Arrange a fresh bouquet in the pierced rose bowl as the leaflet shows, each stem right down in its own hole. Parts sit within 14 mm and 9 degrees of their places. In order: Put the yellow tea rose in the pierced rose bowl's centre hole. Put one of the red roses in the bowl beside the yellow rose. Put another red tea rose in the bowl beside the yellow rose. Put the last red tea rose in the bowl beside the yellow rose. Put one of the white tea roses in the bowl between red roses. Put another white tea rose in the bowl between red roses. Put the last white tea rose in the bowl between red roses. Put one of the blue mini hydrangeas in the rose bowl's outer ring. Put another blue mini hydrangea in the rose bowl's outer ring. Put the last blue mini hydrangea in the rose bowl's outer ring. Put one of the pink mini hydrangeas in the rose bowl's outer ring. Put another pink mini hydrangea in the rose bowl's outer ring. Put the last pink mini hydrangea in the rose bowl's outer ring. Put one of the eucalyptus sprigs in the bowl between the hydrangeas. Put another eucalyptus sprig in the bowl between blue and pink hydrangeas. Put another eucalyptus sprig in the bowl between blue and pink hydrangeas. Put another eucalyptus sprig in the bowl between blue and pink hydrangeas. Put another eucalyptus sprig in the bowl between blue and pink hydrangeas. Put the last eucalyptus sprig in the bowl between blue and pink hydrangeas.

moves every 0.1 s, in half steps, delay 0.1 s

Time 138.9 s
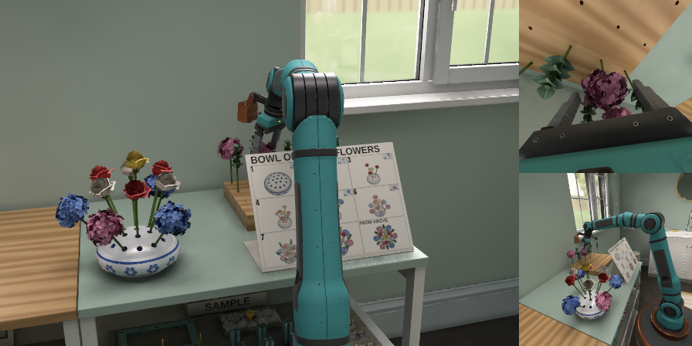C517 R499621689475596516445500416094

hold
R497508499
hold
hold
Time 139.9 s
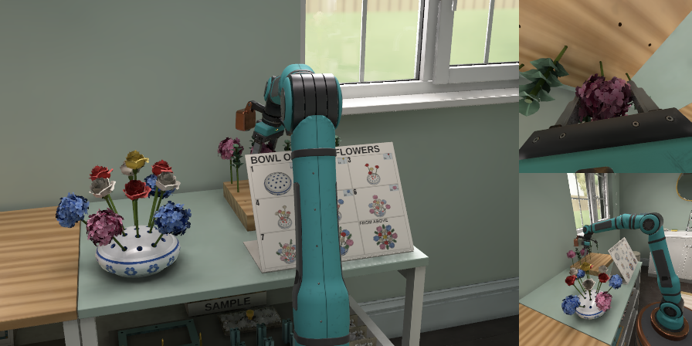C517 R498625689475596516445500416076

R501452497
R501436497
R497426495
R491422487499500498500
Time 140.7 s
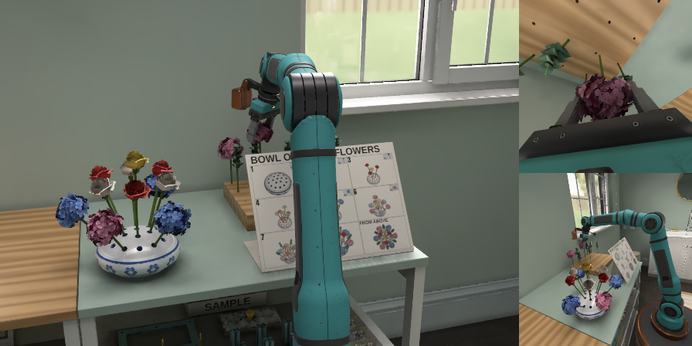C517 R493605684478597514445499417076

R395478416487504485500
R387490420488504486500
R381498427489504488500
R380504430489506488500
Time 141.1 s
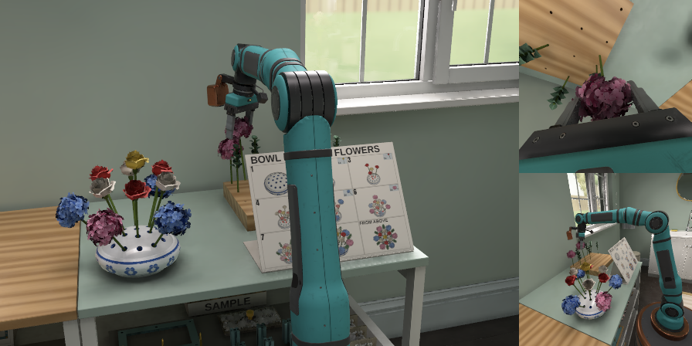C517 R478601672486599508443499418076

R378508432489506488500
R376508434489506488500
R375508436490504490500
R377508437490504490500
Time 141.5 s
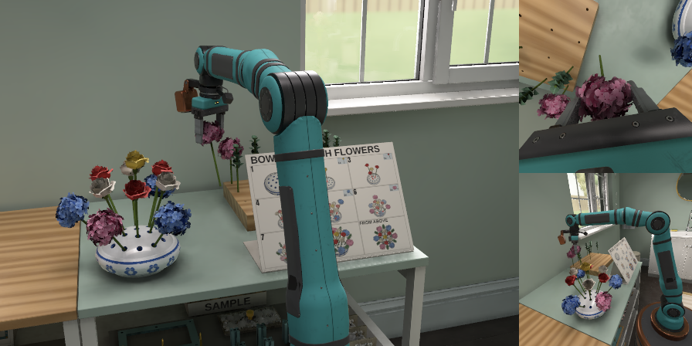C517 R454602659495600502439498420076

R377508435490504490500
R377508436490504490500
R377508434489504489500
R378508434488506489500
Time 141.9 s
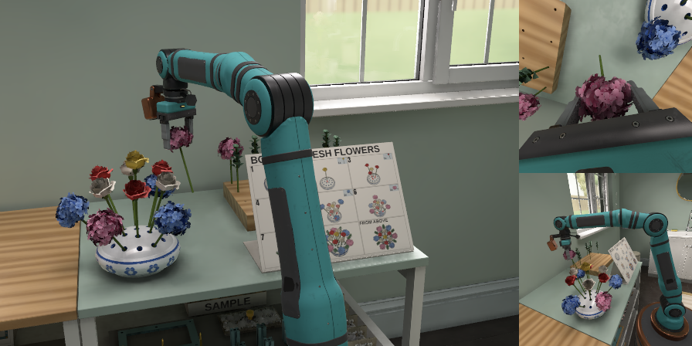C517 R432603648501600496437498422076

R379506430488506489500
R382506429488506489500
R385504422487506488500
R389502416485504486500
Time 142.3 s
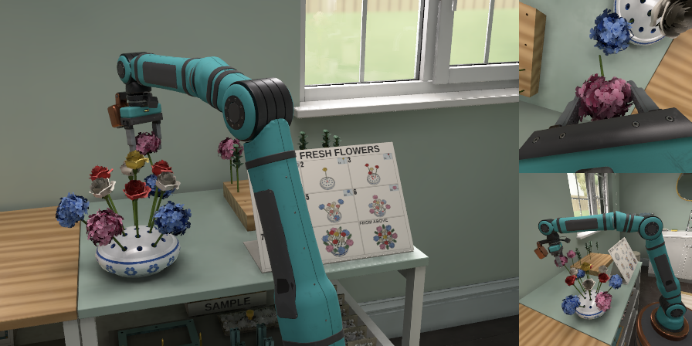C517 R414604638508599491435498424076

R396502408484504485500
R404506404484506485500
R420514405484506485500
R444526415486504488500
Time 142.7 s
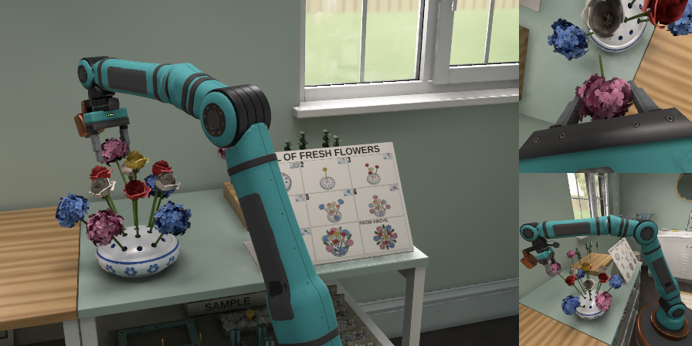C517 R393605622517597481432498427076

R471532434490502493500
R494532456
R505524473
R507514487
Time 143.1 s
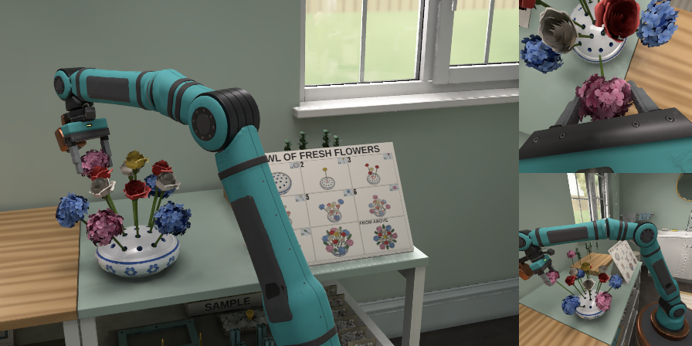C517 R388610611522595476431497428076

R504506493500500500500
hold
hold
hold
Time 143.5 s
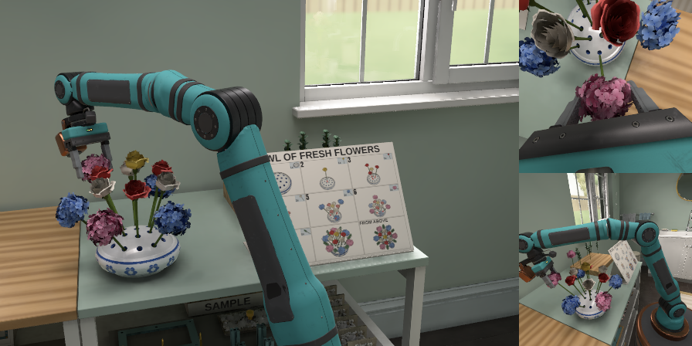C517 R389611610522595476431497428076

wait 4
R510508493499502501500
R516518490
R522528485497502500500
R522532482
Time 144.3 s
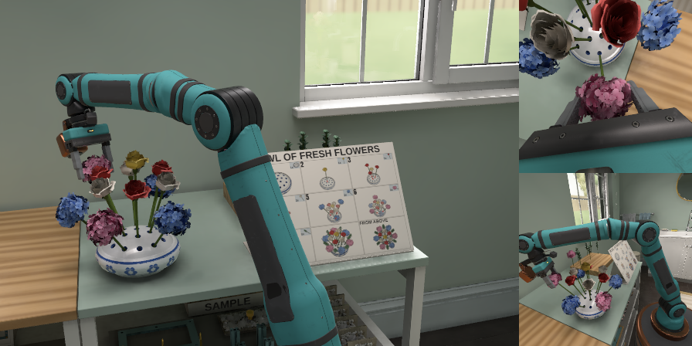C517 R390613609521594475430496428076

R523540478
R523544475
R523542475
R520534480
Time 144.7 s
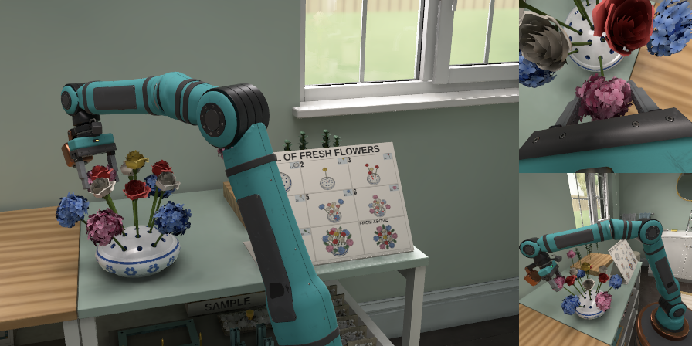C517 R394620606521594474430496428076

R514524486
R510516490
R506508494
R504504496
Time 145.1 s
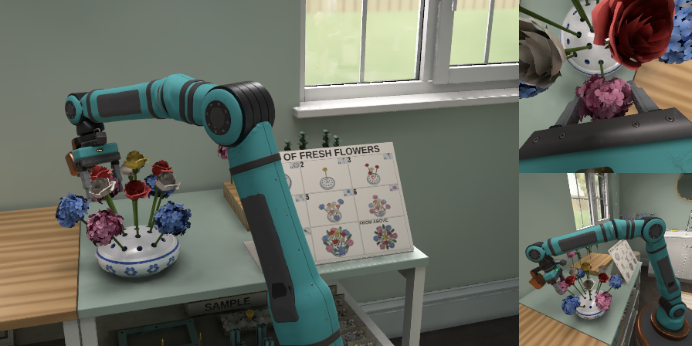C517 R396624604521594474430496428076

hold
hold
R500500497501500501512
hold
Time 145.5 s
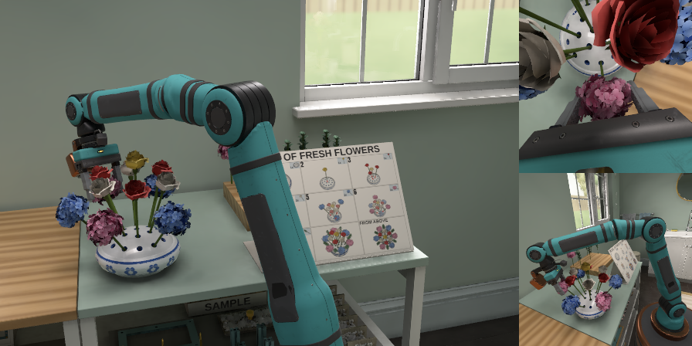C517 R396625604521594474430496428086

hold
R503500497500500500500
R499492501
R491480508
R481462518
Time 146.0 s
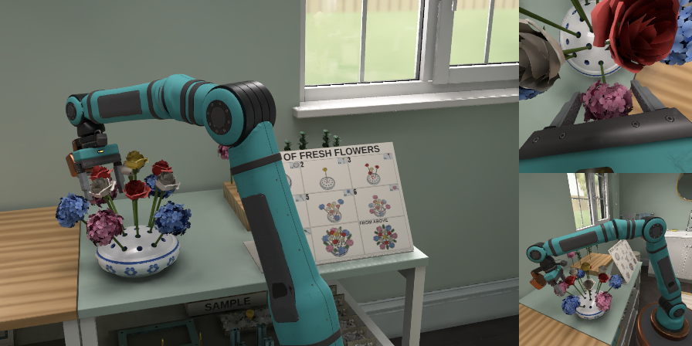C517 R396624604521594474430496428088

R471444525
R473436535
R485436545501500501500
R512446558504498504500
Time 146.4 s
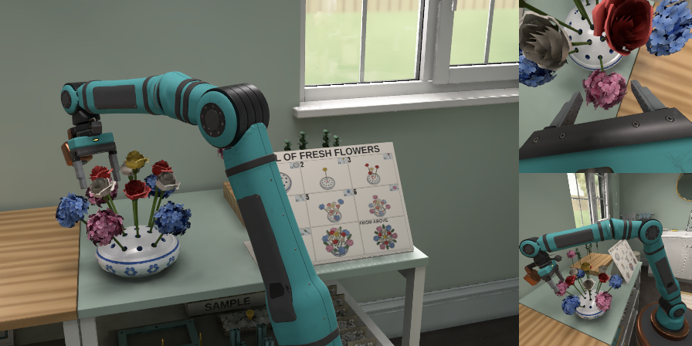C517 R391615609521594474430496428088

R539456574507496507500
R564464586510496510500
R580472592511496512500
R591480593511494512500
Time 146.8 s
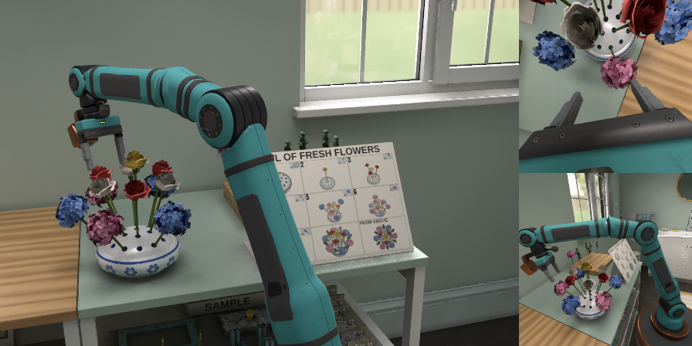C517 R398607622517596478432496427088

R594484592512494510500
R596488593512494510500
R595488592513494512500
R596488591513494512500
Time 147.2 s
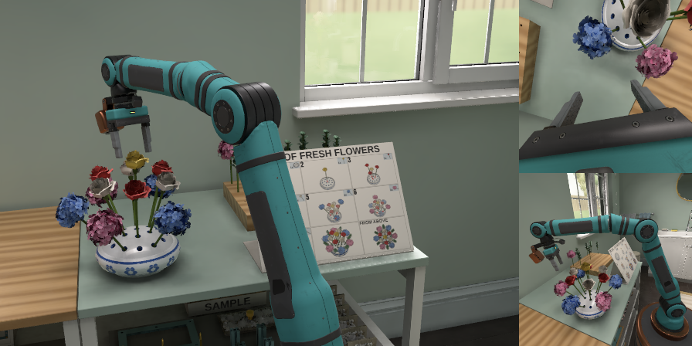C517 R413604639511598485434496425088

R597490591513494512500
R597490591512494511500
R598492593512494511500
R597490591512494511500
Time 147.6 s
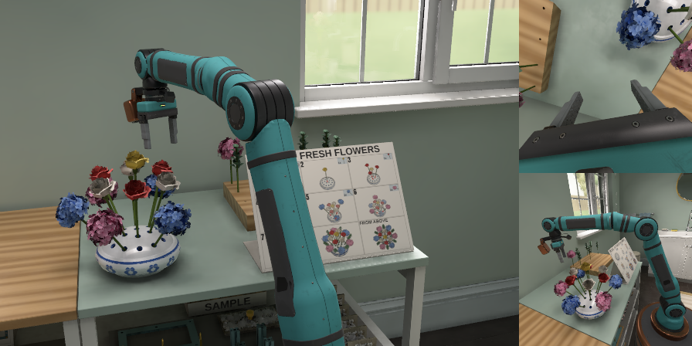C517 R430602655504600492437496422088

R596490592513494513500
R597490592513496513500
R598490591514496512500
R599492591513496510500
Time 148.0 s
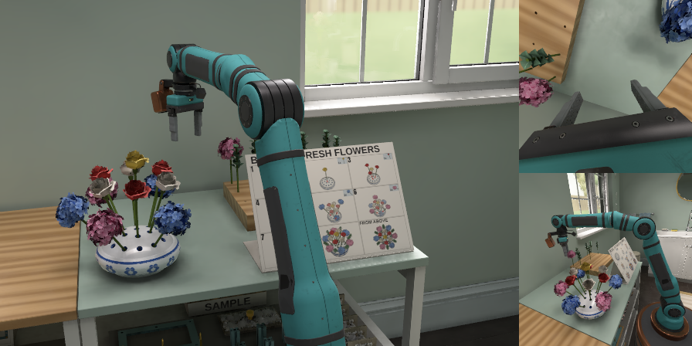C517 R446601671497600498440497420088

R597492593513494510500
R597494592511494512500
R597500593511494512500
R588510587512494511500
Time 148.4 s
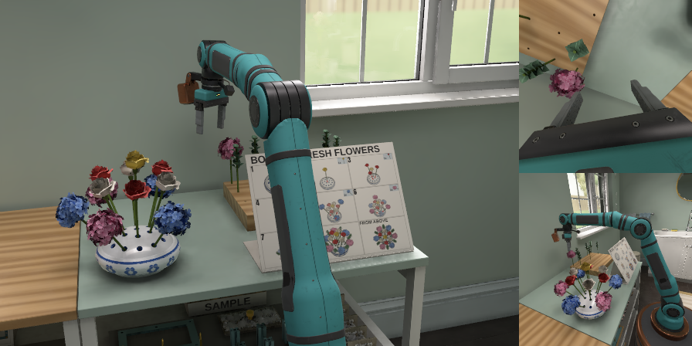C517 R462599687490599505443498418088

R575522577511496509500
R555528560509498506500
R533532538505498504500
R516526521
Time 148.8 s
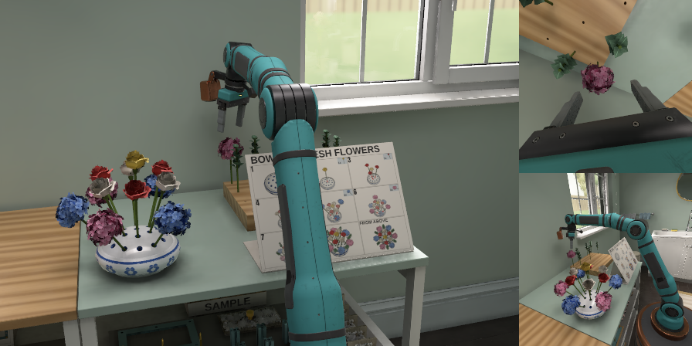C517 R474603701484598510445500416088

hold
hold
hold
hold
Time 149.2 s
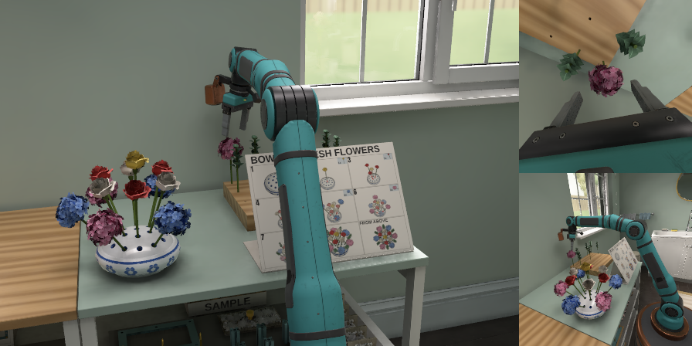C517 R476606702484598510446500416088

R499514498501500502506
R496530501
R491554504
R487570506
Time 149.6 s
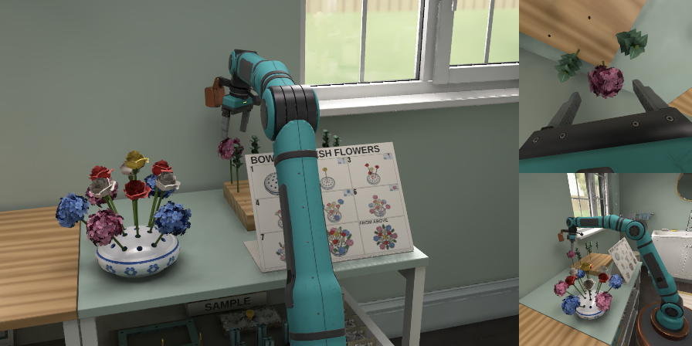C517 R475608703483598511446500416094

R485580507
R487576506
R491560504
R494540502
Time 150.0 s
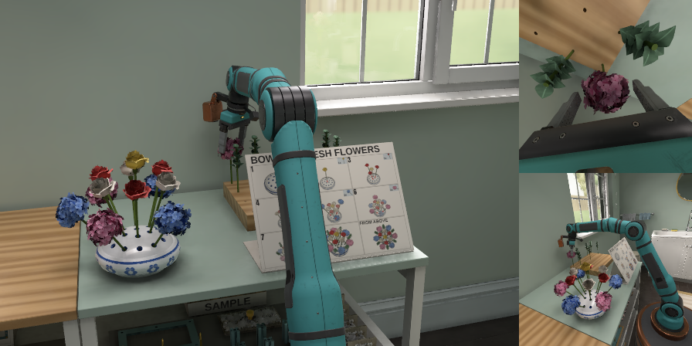C517 R472621704483598511446500416094

R498520501
hold
hold
hold
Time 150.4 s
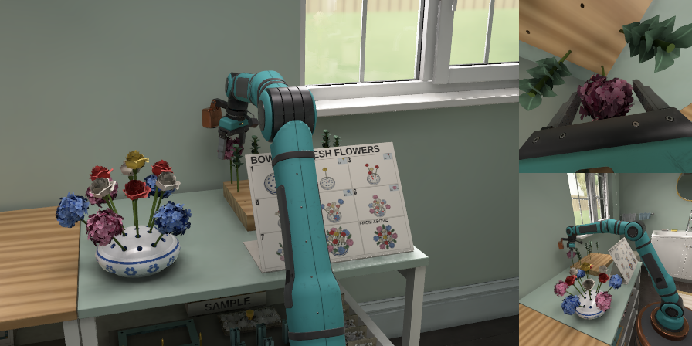C517 R472625705483598511446500416094

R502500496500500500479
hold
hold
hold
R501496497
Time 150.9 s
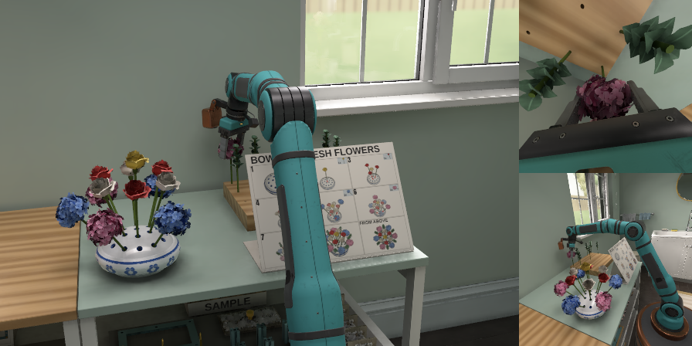C517 R472625705483598511446500416076

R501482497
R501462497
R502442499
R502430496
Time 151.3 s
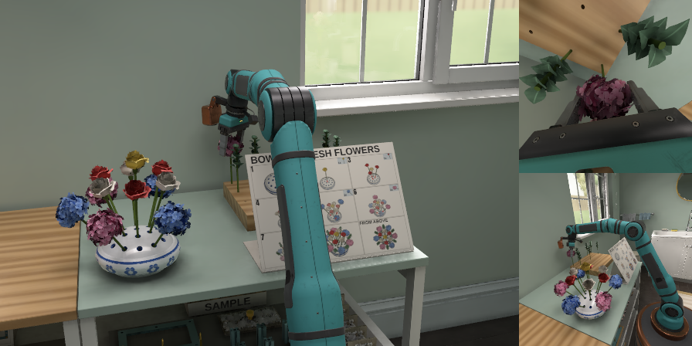C517 R472620704483598511446500416076

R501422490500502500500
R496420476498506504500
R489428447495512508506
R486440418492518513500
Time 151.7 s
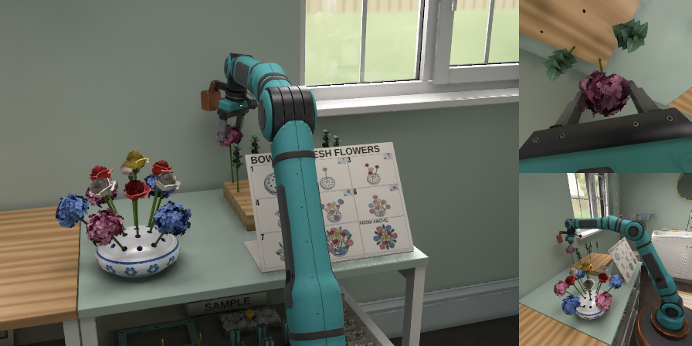C517 R471609703482598510444499417075

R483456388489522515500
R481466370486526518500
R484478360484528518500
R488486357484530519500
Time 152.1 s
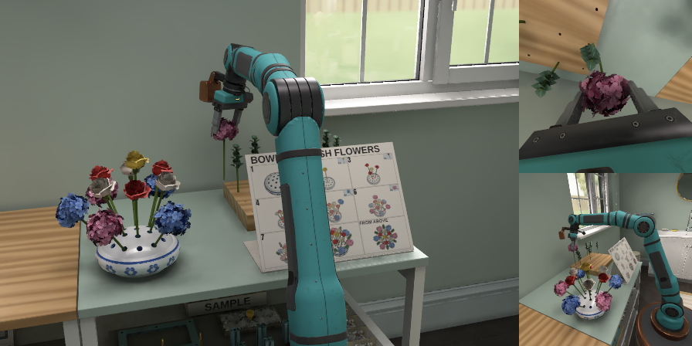C517 R468601681474596506432487428075

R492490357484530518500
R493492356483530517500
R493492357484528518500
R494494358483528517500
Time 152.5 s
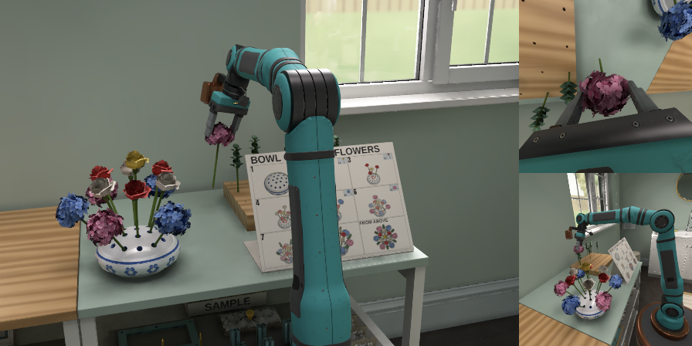C517 R466599657465594503423473443075

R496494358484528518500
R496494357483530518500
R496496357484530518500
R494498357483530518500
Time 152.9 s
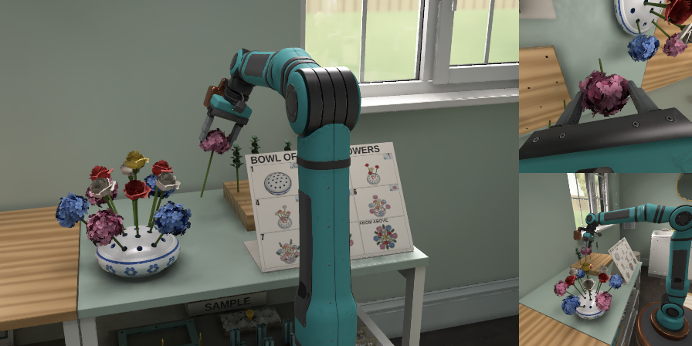C517 R465598636456590502418461458075

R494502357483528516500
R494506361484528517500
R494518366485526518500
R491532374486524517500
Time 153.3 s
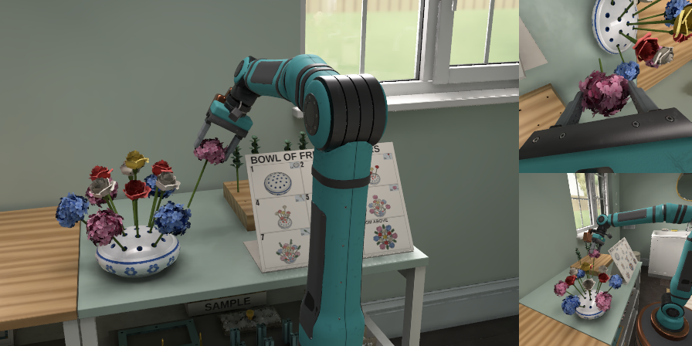C517 R464599609446584502417448479075

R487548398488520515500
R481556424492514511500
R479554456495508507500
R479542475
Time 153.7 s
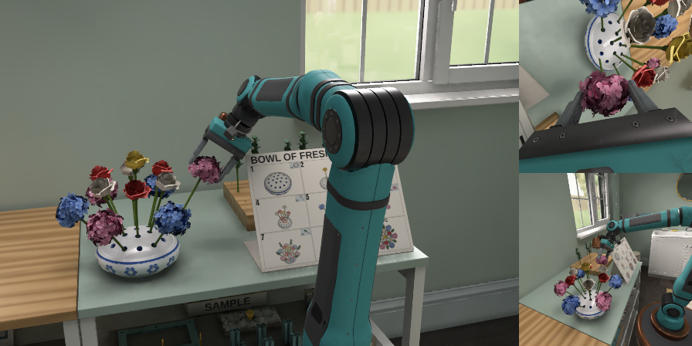C517 R461608595441580503420441490075

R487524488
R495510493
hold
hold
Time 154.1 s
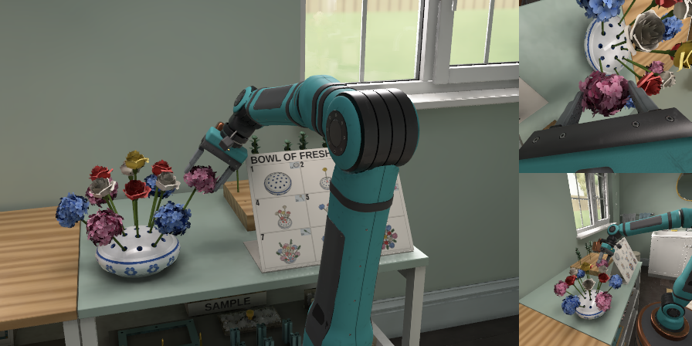C517 R460611593440580503420441490075

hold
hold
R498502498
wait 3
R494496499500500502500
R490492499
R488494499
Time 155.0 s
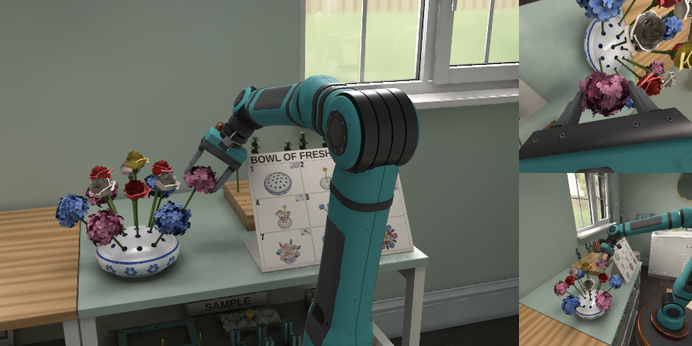C517 R459611593440580503420440490075

R490502497
R489514495500500502500
R487526492
R483538490499502506500
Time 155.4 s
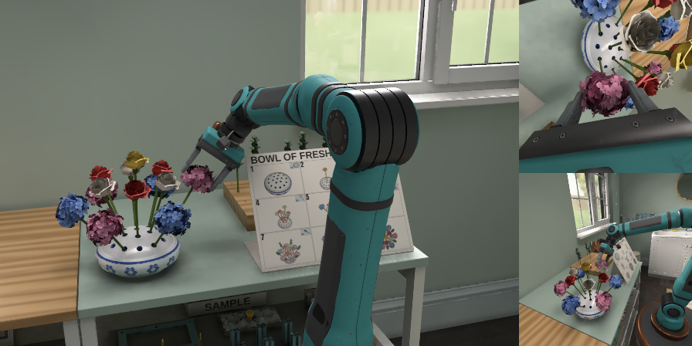C517 R457611593439579502421440490075

R481546490499502508500
R481544490501502508500
R483540490501502506500
R487528491
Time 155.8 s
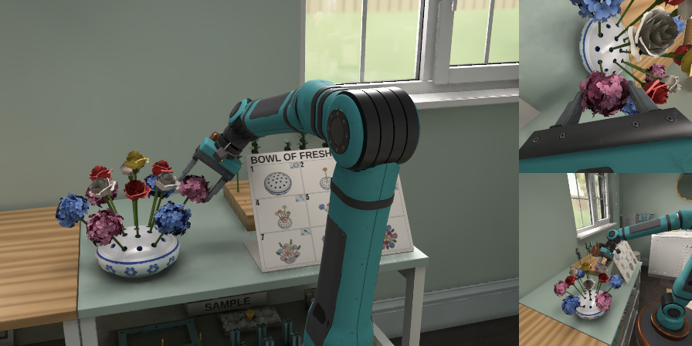C517 R454619592436577503423437491075

R491518493
hold
hold
R498504498500500500513
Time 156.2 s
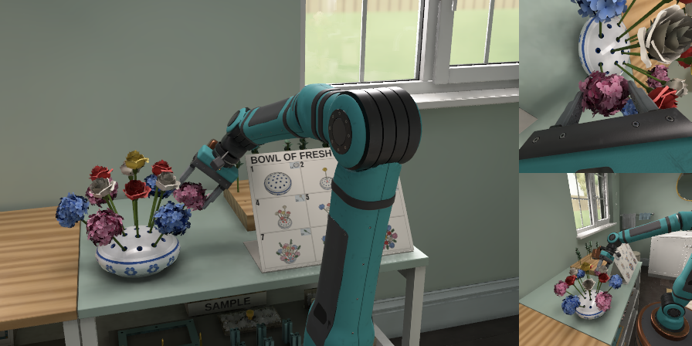C517 R453621591435576504424436491075

hold
hold
hold
R500498498
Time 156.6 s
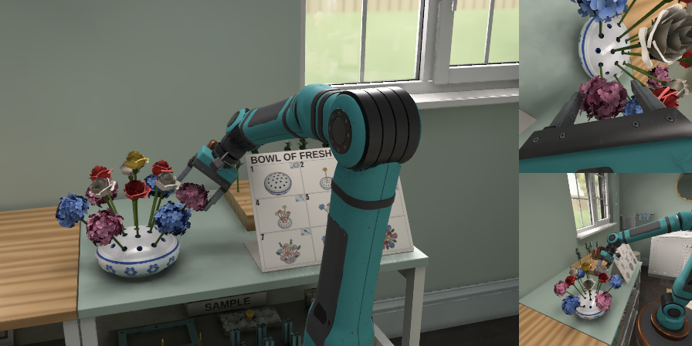C517 R452622591435576503424436491088

R508484501
R516466504
R525442509500500498500
R530424515500502496500
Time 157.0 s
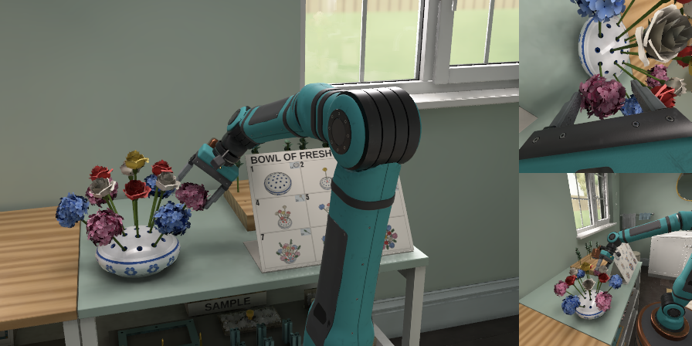C517 R454618592435576504424436492088

R528416535499508488500
R526418559500516482500
R522434588498522474500
R521452610498524470500
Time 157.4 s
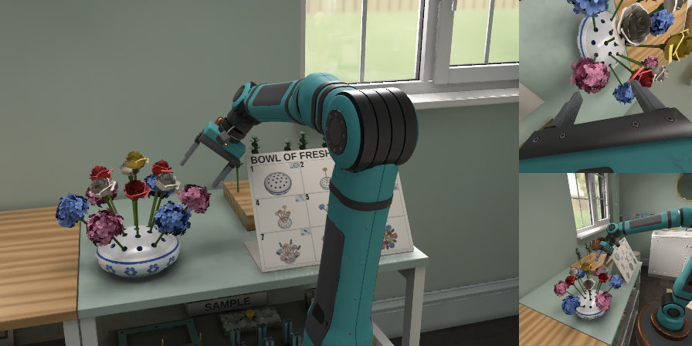C517 R459604599441581507419441496088

R525470627499526468500
R526484634498528468500
R529492637498528468500
R529496636499528468500
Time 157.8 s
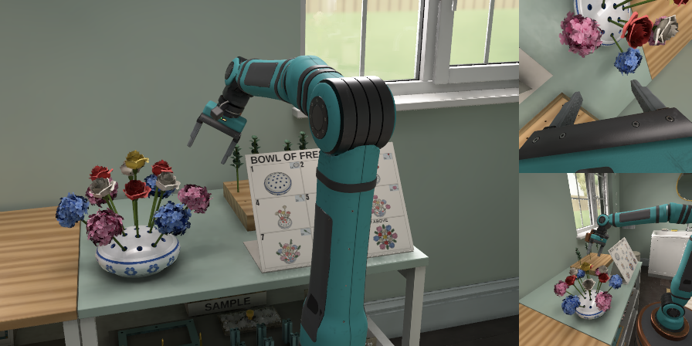C517 R463599620459590513410457510088

R531496637500528468500
R532498636500528467500
R532500636499528467500
R531502637500528469500
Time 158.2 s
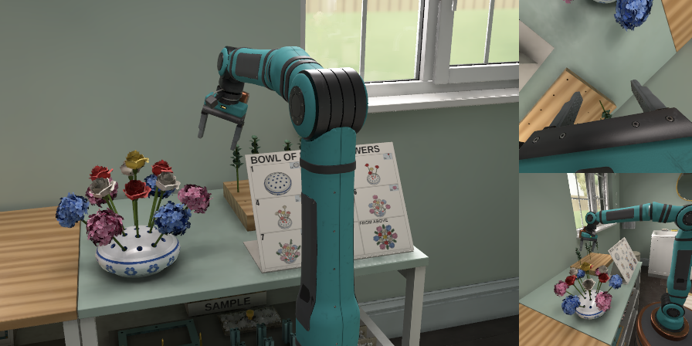C517 R468598641476596517407472524088

R532506635499528469500
R533510633499526471500
R531524619498524473500
R528534601499520477500
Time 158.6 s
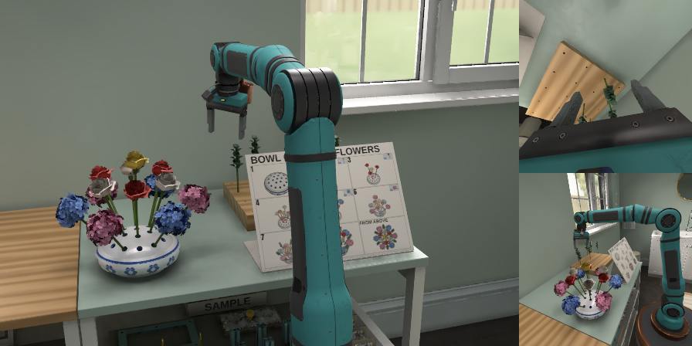C517 R474598667499598518409491541088

R521538568501514484500
R514534540
R507522517
R505512504501500497500
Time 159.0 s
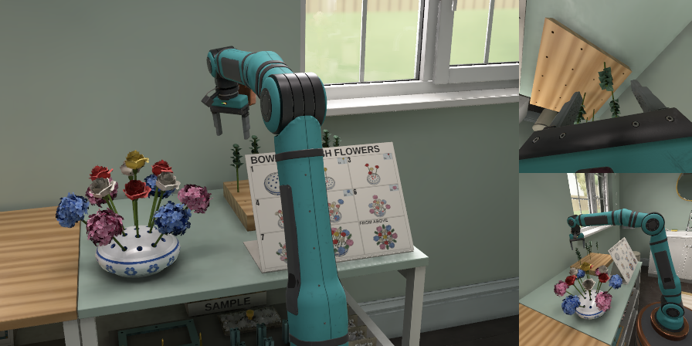C517 R477604679509598517412499548088

R502504499
hold
hold
R503516501501500502460
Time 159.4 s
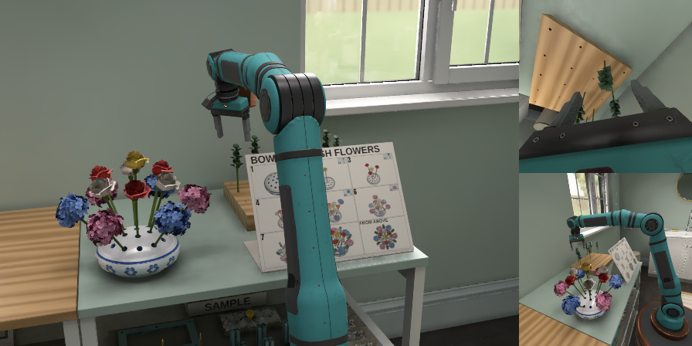C517 R477605680510598518412500548088

R506532506
R508556510
R507568512500500500500
R508562510
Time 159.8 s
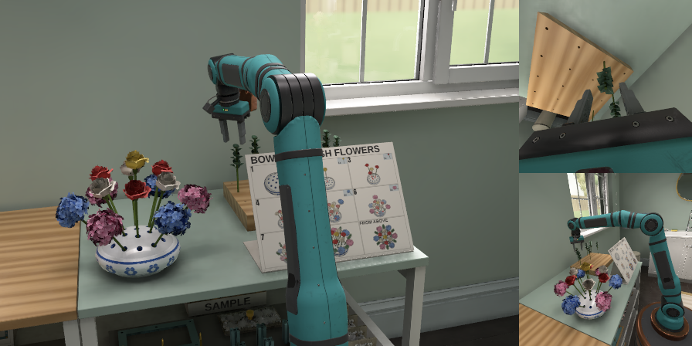C517 R478611681509598518412500548048

R506548506
R505524502
hold
R502502499
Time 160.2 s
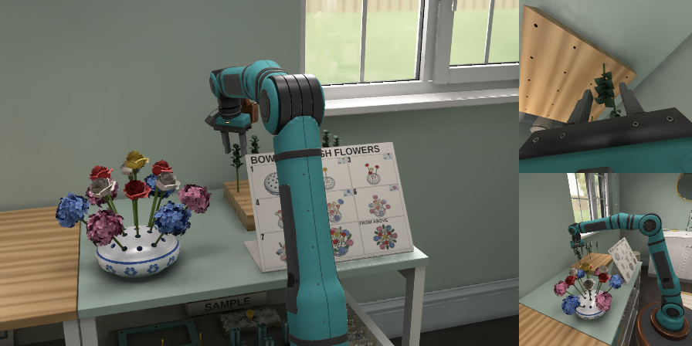C517 R478619683509598518412500548048

hold
hold
R501500497500500500477
hold
hold
